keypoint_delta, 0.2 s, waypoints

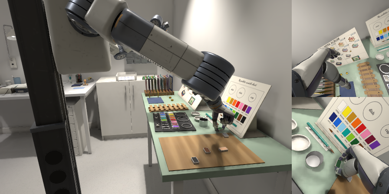R 346 380 748, -1 100 0, 93 1 37, 14, tips 15 27 124, 15 67 125, 7 43 71, -10 40 63, -21 40 56. L 169 50 1107, 0 100 0, -94 0 -34, 96, tips 15 12 123, 21 -106 124, 4 -106 125, -13 -107 122, -28 -104 102. Base. Camera 398, -1 28 96, 100 3 0

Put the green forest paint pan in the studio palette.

R492474503513500504488500493t500508498i501491498m500500498r500500498l501501499 L500500500 B500500500
